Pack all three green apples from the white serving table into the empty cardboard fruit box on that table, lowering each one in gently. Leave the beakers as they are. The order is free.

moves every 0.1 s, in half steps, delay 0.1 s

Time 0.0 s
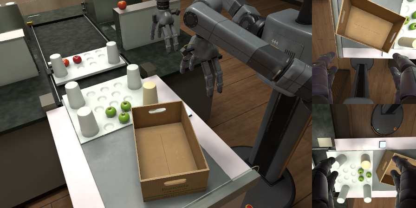C542 R510646540500600500549500413151t522413676i522587676m478587676r478413676e583596614 L543636441500600500451500587151t522588676i522412676m478412676r478588676e619607376

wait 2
R496502505
R488504511498498501500e496516505
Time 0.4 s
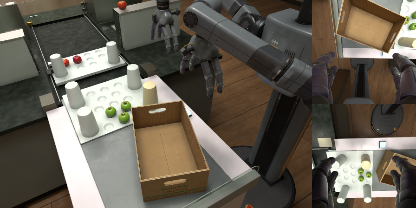C542 R510646540500600500549500413151t522413676i522587676m478587676r478413676e583596614 L543636441500600500451500587151t522588676i522412676m478412676r478588676e619607376

R482508517498496501500e493530508
R474514523498494501500e491538510
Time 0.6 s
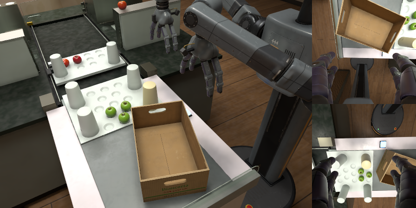C542 R508646541500600499549500413151t522413676i522587676m478587676r478413676e583598615 L543636441500600500451500587151t522588676i522412676m478412676r478588676e619607376

R469518526497492503500e487544509
R465522525498490501500e483552507
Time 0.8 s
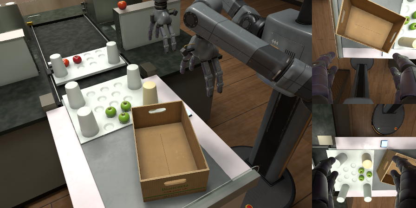C542 R506648543499600498551499414151t522413676i522587676m478587676r478413676e582602616 L543636441500600500451500587151t522588676i522412676m478412676r478588676e619607376

R463528524498488501500e478558504
R461534519498486501500e477562501
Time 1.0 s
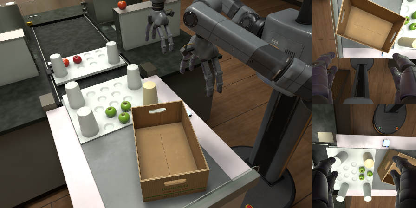C542 R502650546499600497555498416151t522413676i522587676m478587676r478413676e580608617 L543636441500600500451500587151t522588676i522412676m478412676r478588676e619607376

R459536512499484502500e469558493
R456540505500482500500e462562486
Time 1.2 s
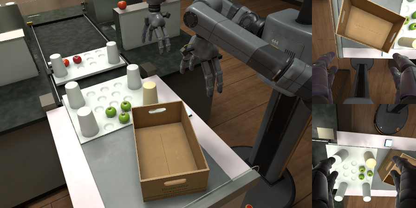C542 R497654548498600495559497419151t522413676i522587676m478587676r478413676e578615617 L543636441500600500451500587151t522588676i522412676m478412676r478588676e619607376

R457540497502480501500e464562482
R462540488502480501500e463556478
